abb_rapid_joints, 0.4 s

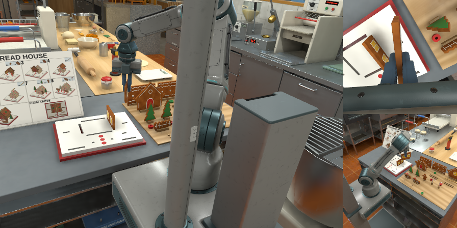R joints -132 -44 -106 105 -46 68 71, 538 26 176, 0 0 -100, -48 -88 -1, 7. Torso joints 572. Base. Camera -429 406 603, 75 -47 -46, -50 -86 8
MoveAbsJ [-132.1,-44.3,-106.0,105.4,-46.3,67.6,70.7], vmax, fine, tool0;
g_MoveTo 7.4;
Set_torso [572.0];
Set_base [0.0,0.0,0.0];

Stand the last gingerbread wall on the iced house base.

MoveAbsJ [-145.8,-47.2,-107.0,104.5,-49.3,67.4,70.2], vmax, fine, tool0;
g_MoveTo 0.4;
Set_base [0.2,0.0,0.0];
